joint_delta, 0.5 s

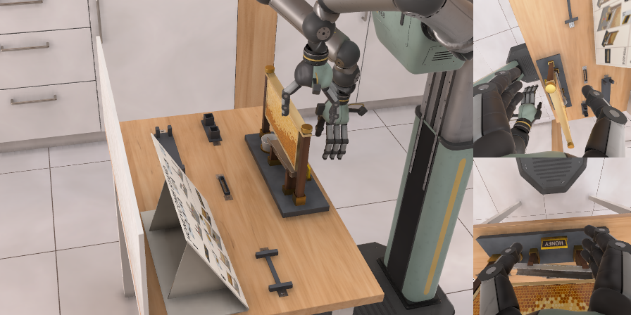R joints 88 -3 -124 128 -69 -28 130, 266 -23 124, 14 0 -99, 1 100 0, 99, tips 0 -60 145, 23 58 147, 0 57 147, -23 58 146. L joints 131 33 -122 131 -63 20 -17, 404 150 356, 0 0 -100, 94 -35 0, 99, tips 0 60 145, 23 -58 147, 0 -58 147, -23 -57 147. Torso joints 852. Base. Camera 986 1497 1266, -23 -78 -59, -97 26 3

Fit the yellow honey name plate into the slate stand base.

done
